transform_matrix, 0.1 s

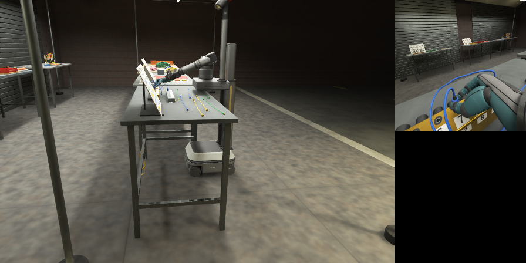R 539 261 905, 59 52 -61, 67 -74 2, 2, tips 15 29 104, 13 49 105, 6 38 52. Base. Camera 526 2427 1203, -15 -94 -31, -99 15 2
matrix: 0.446 0.670 0.593 0.539 0.420 -0.742 0.522 0.261 0.790 0.017 -0.613 0.905; gripper: 0.002; thumb: 0.015 0.029 0.104; index: 0.013 0.049 0.105; middle: 0.006 0.038 0.052
base: 0.000 0.000 0.000

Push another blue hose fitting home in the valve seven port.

matrix: 0.449 0.671 0.590 0.538 0.422 -0.741 0.522 0.261 0.788 0.015 -0.616 0.898; gripper: 0.000; thumb: 0.015 0.048 0.097; index: 0.018 0.029 0.097
